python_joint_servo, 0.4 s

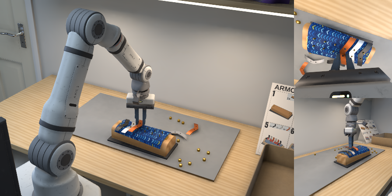R joints -2 22 116 0 42 -30, 522 15 104, 0 0 -100, -53 85 0, 17. Torso joints 449. Camera -480 -769 896, 70 53 -47, 61 -80 1
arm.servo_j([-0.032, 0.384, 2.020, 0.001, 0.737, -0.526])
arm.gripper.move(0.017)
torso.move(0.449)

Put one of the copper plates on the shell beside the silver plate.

arm.servo_j([-0.032, 0.405, 2.028, 0.001, 0.708, -0.526])
arm.gripper.move(0.008)
